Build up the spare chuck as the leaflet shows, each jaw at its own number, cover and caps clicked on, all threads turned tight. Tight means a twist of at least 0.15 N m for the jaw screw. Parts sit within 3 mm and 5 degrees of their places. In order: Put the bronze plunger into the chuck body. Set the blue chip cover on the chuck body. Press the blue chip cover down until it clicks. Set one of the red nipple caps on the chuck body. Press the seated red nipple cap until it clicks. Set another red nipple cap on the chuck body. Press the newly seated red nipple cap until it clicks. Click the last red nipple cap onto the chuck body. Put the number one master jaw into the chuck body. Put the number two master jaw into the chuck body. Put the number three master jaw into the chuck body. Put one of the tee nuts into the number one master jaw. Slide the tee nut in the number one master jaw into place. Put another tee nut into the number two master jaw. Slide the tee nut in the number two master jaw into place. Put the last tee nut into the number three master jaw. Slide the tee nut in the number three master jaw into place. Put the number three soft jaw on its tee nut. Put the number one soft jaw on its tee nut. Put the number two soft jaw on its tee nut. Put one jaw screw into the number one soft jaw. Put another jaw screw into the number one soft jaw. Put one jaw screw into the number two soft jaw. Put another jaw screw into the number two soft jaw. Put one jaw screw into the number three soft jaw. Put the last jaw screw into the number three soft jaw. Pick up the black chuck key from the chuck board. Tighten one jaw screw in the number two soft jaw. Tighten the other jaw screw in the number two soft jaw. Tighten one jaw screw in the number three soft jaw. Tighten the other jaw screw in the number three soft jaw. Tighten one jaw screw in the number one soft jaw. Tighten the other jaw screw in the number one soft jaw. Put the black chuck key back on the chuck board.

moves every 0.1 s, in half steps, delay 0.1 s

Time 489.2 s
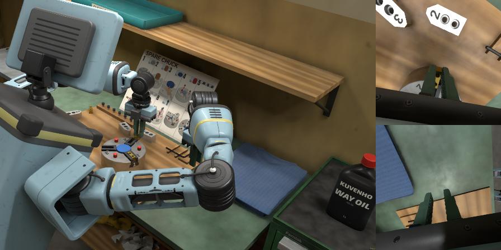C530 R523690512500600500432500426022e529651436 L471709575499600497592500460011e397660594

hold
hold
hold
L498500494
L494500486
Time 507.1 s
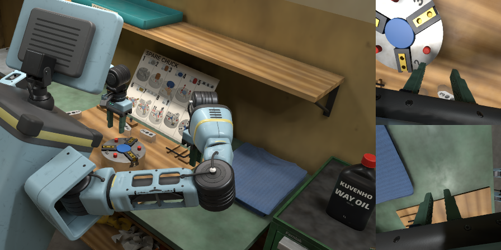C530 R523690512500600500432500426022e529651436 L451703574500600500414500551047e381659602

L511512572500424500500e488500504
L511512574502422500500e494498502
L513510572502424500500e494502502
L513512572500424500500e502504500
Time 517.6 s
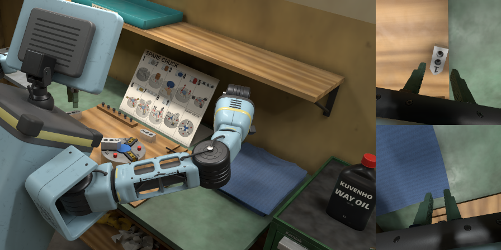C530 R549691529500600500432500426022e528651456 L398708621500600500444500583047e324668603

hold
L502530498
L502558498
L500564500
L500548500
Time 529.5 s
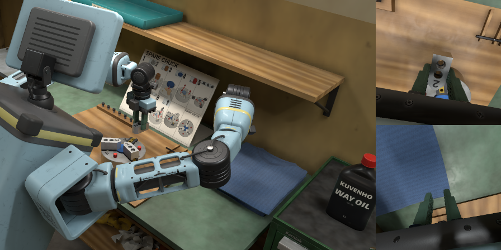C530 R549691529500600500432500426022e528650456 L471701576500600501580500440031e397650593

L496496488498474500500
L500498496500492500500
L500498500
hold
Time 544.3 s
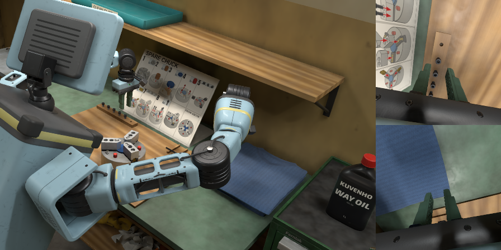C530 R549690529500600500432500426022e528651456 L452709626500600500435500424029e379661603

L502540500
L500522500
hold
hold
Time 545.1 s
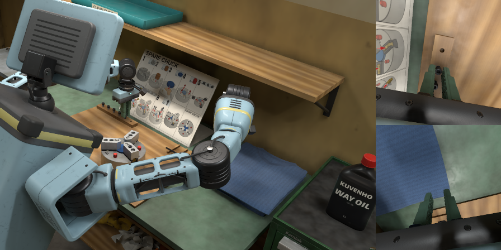C530 R549691529500600500432500426022e528651456 L452718626500600500435500424013e378666604

hold
hold
L500470500
L502438496e504466496
L507426470500502500500e500458494
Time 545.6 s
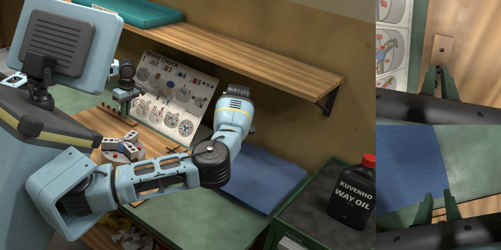C530 R549691529500600500432500426022e528651456 L452716626500600500435500424012e378665604

L513432440500504500500e502460496
L518448414500506500500
L522464396498508500500
L522470388498508500500
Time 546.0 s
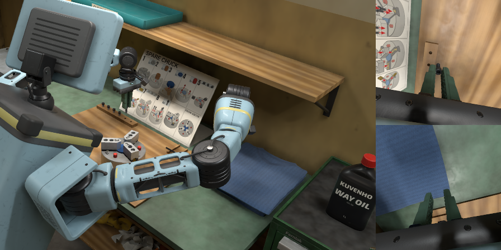C530 R549691529500600500432500426022e528650456 L455701614500600500433501426012e379657603

L522470386500508500500
L524468388500508500500e536476481
L524470388498508502500e538474477
L524474386498508500500e546476473
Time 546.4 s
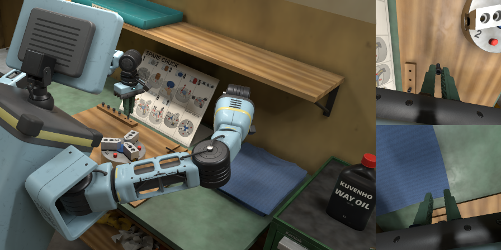C530 R549690529500600500432500426022e528650456 L460695590500600501429501430012e384653600

L524480386498508500500e545482471
L524488386500508500500e551488467
L524496386500508500500e551486463
L524500384498508500500
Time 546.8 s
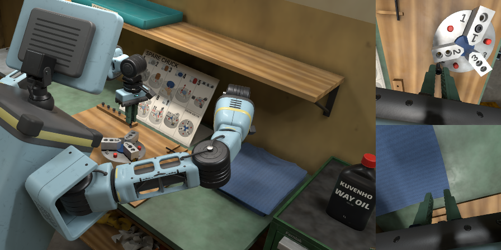C530 R549691529500600500432500426022e528650456 L465690565500600500425500434012e395648593

L522498390498508500500
L518498410500508500500
L513500438
L505500470
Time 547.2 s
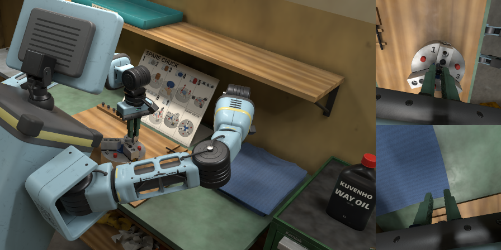C530 R549691529500600500432500426022e528650456 L470690542500600500421500439012e406646584

L502500492
L500500500
hold
hold
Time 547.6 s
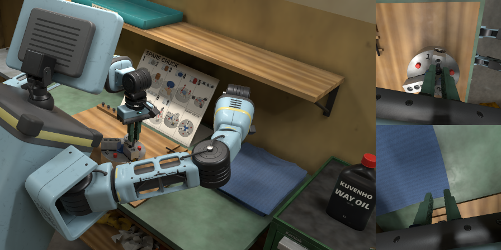C530 R549690529500600500432500426022e528650456 L471690538500600500421500439012e409646582

L498504500
L498508500
L500510500
L500510500
L500510500
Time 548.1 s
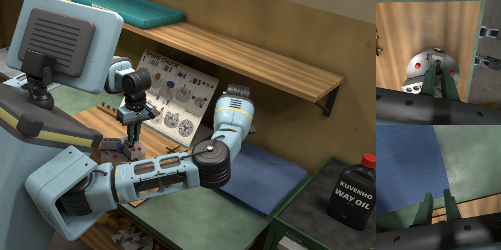C530 R549690529500600500432500426022e528650456 L470692538500600500421500439012e409647582

L500510500
L500510500
L500510500
L500508500
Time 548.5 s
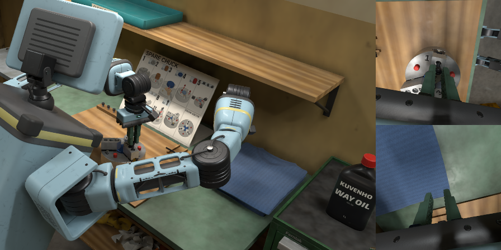C530 R549691529500600500432500426022e528650456 L470694538500600500421500439012e409648582

L500508500
L500506500
L500504500
L500504500
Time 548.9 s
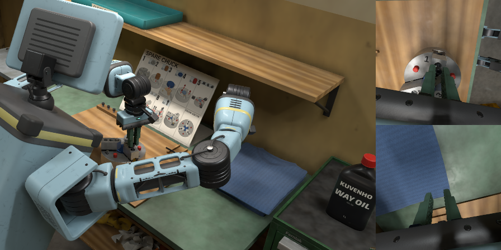C530 R549691529500600500432500426022e528650456 L470695538500600500421500439012e409649583

hold
L500502500
L500502500
L500504500
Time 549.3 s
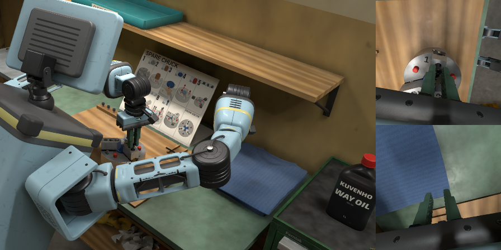C530 R549691529500600500432500426022e528650456 L470696538500600500421500439012e409650583

L500504500
L500506500e496496502
L500508500
L500510500
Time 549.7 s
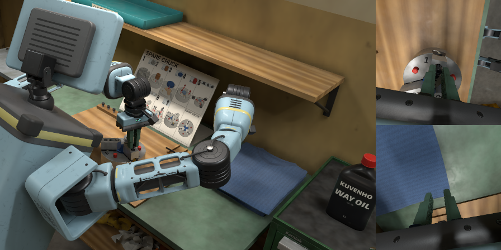C530 R549690529500600500432500426022e528650456 L470697538500600500421500439012e409650583

L500512500
L500510500
L500508500500500500512
L500506500
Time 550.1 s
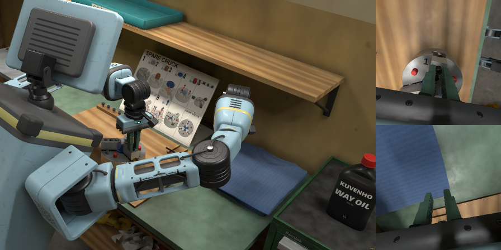C530 R549691529500600500432500426022e528650456 L470699538500600500421500439012e409650583

hold
hold
hold
hold
L500488500
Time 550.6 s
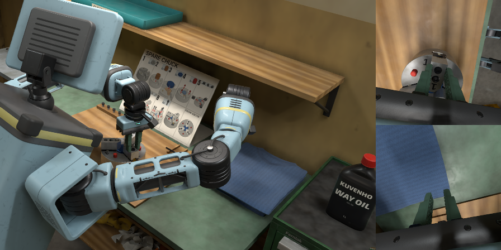C530 R549691529500600500432500426022e528650456 L470700538500600500421500439024e409651583

L498476506500500500505
L493468528500498500500
L485468558500496500500
L476486592500494500500
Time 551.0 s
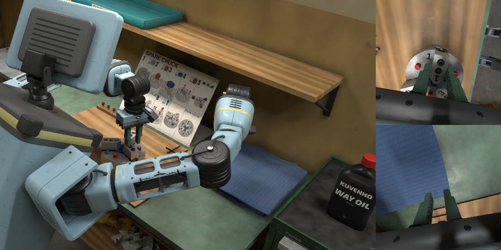C530 R550691529500600500432500426022e528650456 L469695542500600500421500438029e407649584

L470508613500494500500e431508553
L466520623500492500500
L468520623500492500500
L468522623500492500500
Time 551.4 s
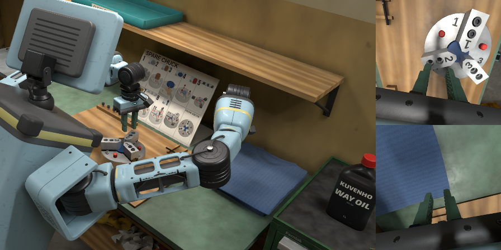C530 R549691529500600500432500426022e528650456 L463696566500600500425500434029e394651594

L468522621500492500500e441516531
L466520623500492500500
L468520621502492500500
L468522623502492500500
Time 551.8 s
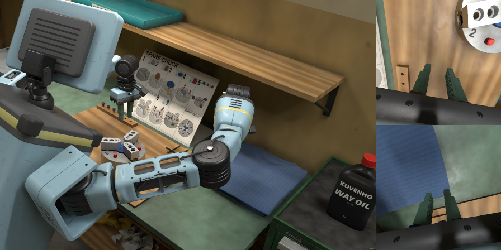C530 R549690529500600500432500426022e528650456 L455701593500600499429500430029e381655602

L468520623502492500500
L468520621500492500500e476508508
L470518617500492500500
L476514596502494500500
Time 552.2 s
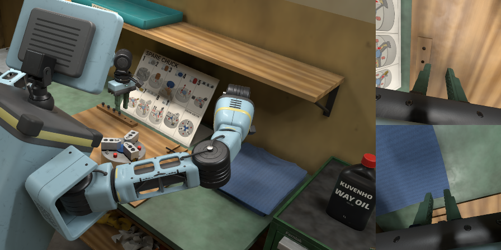C530 R549691529500600500432500426022e528650456 L448705620500600499433499426029e374659605

L481512568502496500500
L491506534
L498502510
hold
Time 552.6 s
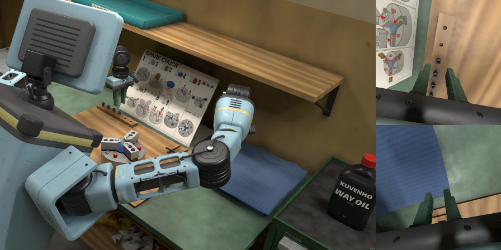C530 R549690529500600500432500426022e528650456 L444707632500600499435500424029e373661605

hold
hold
L502524498
L502546498
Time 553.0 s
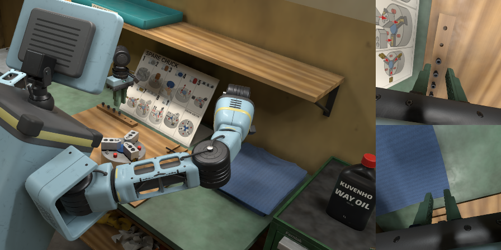C530 R549690529500600500432500426022e528650456 L445708632500600500435500424029e373661605

L502552498
L502540500
L500522500
hold
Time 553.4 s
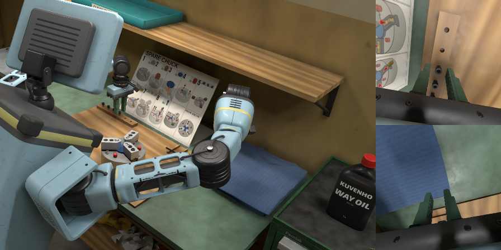C530 R549691529500600500432500426022e528650456 L445718632500600500435500424029e373665605

hold
L500500500500500500471
hold
hold
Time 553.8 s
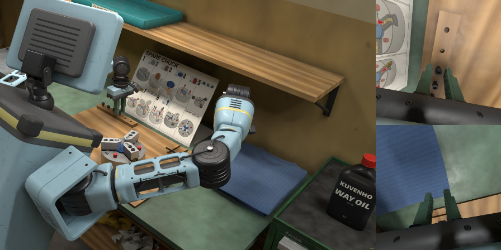C530 R549690529500600500432500426022e528650456 L445718632500600500435500424015e373666605

hold
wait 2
L500470500e500478498
L502438496500502500500
L509426472500514500500
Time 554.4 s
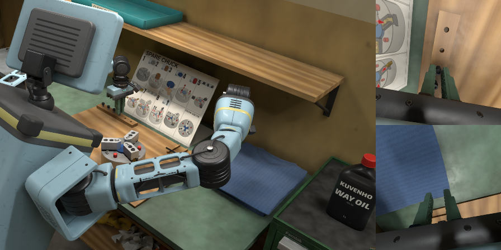C530 R549691529500600500432500426022e528650456 L445716632500600500435500424012e373664605

L515436444500528500500
L522450418500542500500
Re500500500 L528468401500550500500e512480494
L530476393500554500500e520480492
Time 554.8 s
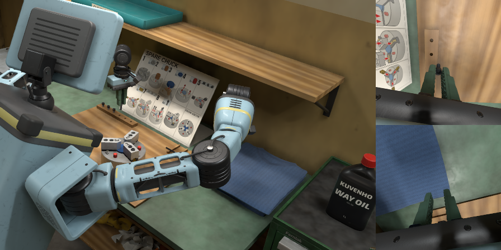C530 R549691529500600500432500426022e528650456 L448702621500600500421500438012e374658604

L530476393500554500500
L528474395498552500500
L528474393498554502500
L530474393500554502500
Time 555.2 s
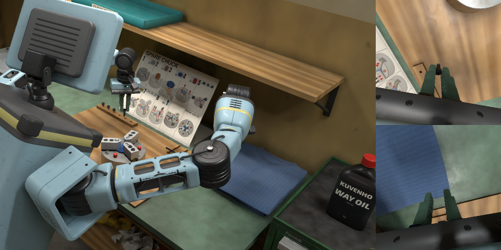C530 R549691529500600500432500426022e528650456 L455696598500600500403501474012e379655602

L530476395500554500500e544482477
L530480395498554500500e548482473
L528484397498552500500e553486469
L522494418500542500500
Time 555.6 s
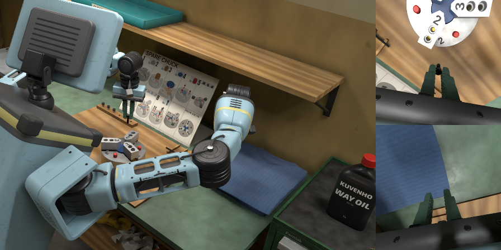C530 R549690529500600500432500426022e528650456 L461691575500600500401500516012e389651597

L517498440500530498500
L507500468498516500500
hold
L500500500
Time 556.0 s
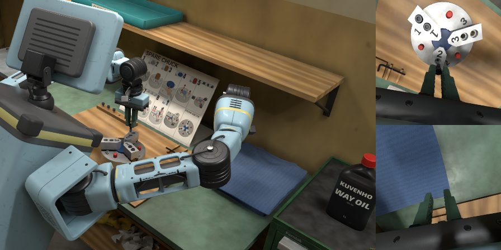C530 R549691529500600500432500426022e528650456 L465690561500600500408500539012e397650593

hold
hold
L502504500
L502508500
L502510500
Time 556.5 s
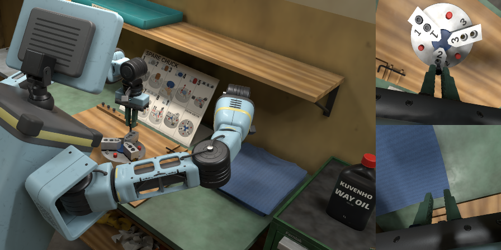C530 R549690529500600500432500426022e528650456 L465691561500600500408500539012e397651593

L500510500
L500510500
L500508500
L500508500
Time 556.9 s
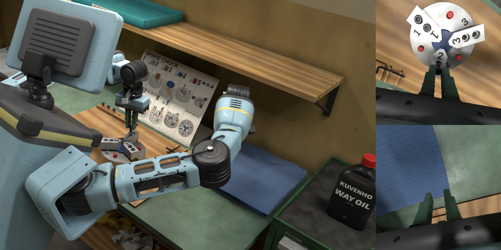C530 R549690529500600500432500426022e528650456 L465693561499600500408500539012e397652593

L500508500
L500510500
L500510500
L500506500
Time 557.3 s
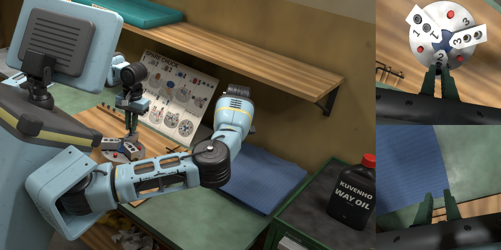C530 R549691529500600500432500426022e528650456 L465695561500600500408500539012e397653593

L500504500
hold
L500502500
L500502500
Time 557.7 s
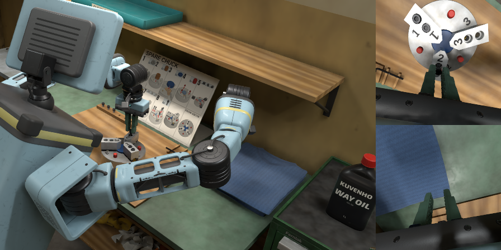C530 R549691529500600500432500426022e528650456 L465696561500600500408500539012e397654593

L500504500
L500504500
L500504500
L500506500
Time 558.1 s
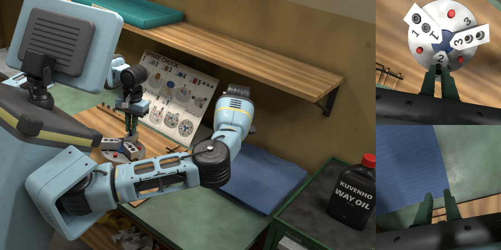C530 R549691529500600500432500426022e528650456 L465697561500600500408500539012e397654593

L500508500
L500510500
L500510500
L500510500
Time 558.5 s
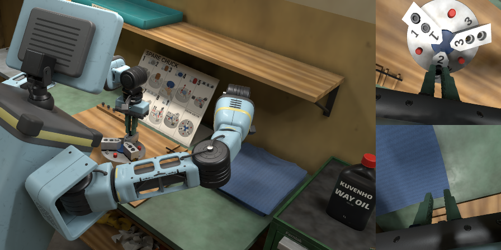C530 R549691529500600500432500426022e528650456 L465698561500600500408500539012e397655594

L500510500500500500512
hold
hold
hold
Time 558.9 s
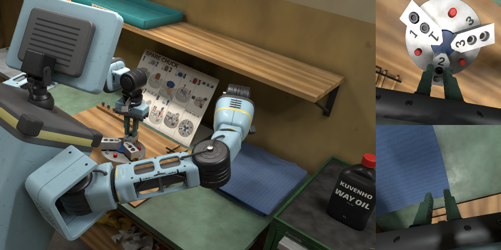C530 R549691529500600500432500426022e528650456 L465700561500600500408500539024e397656594

hold
hold
L500488500
L498476504500500500505e496480498
L492468522500494500500
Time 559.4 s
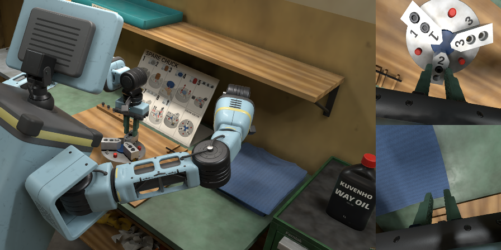C530 R549691529500600500432500426022e528650456 L465698561500600500408500539024e397656594

L485468546500488500500
L475486572500480500500
L468508591500474500500
L464520599500472500500
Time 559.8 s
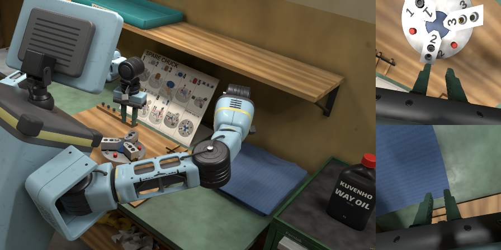C530 R549690529500600500432500426022e528650456 L461694573500600500404500528029e391653596

L464522603500472500500e440510527
L464522603502472500500
L464520601502472500500
L464522601500472500500
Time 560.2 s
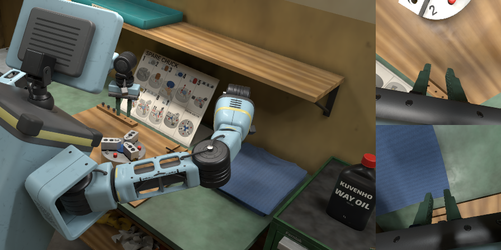C530 R549690529500600500432500426022e528650456 L453699595500600500400500507029e379656602

L464520603500472500500
L464520603502472500500e466506511
L464520601502474500500
L466518599500474500500
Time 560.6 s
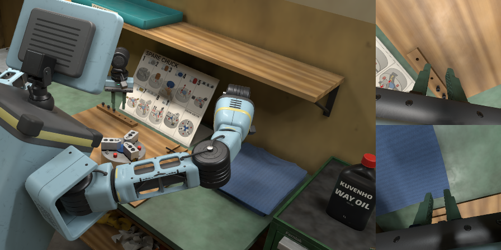C530 R549691529500600500432500426022e528650456 L445703617500600500401500486029e371659605

L466518597500474500500
L473516576502478500500
L481512552502484500500
L490506526
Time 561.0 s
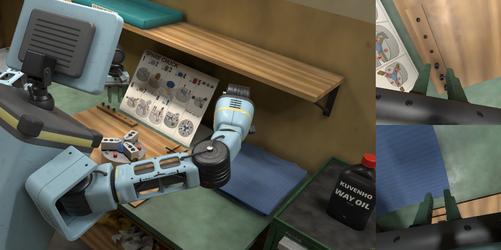C530 R549690529500600500432500426022e528651456 L438707635500600500405500468029e368661606

hold
hold
hold
L502524500
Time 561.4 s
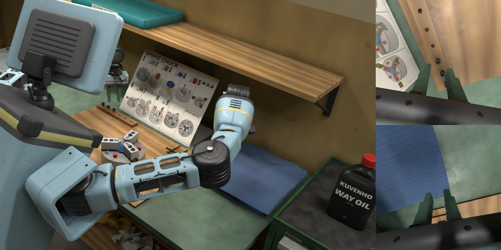C530 R549690529500600500432500426022e528651456 L438707637500600500406500467029e368662606

L502546500e500518502
L502552498e500516502
L500540498
L500526498
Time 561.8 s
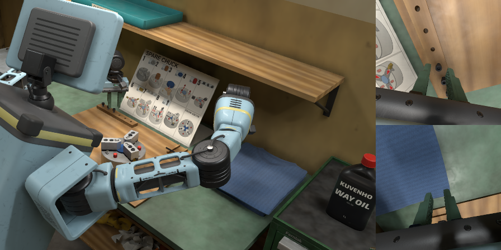C530 R549690529500600500432500426022e528650456 L438716637500600500406500467029e368665606

L500508500
hold
L500498500500500500471
hold
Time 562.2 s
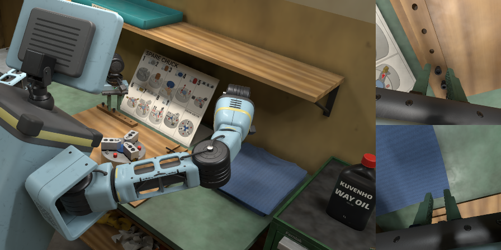C530 R549691529500600500432500426022e528650456 L438718637500600500406500467029e367666607

hold
hold
hold
hold
L500470500
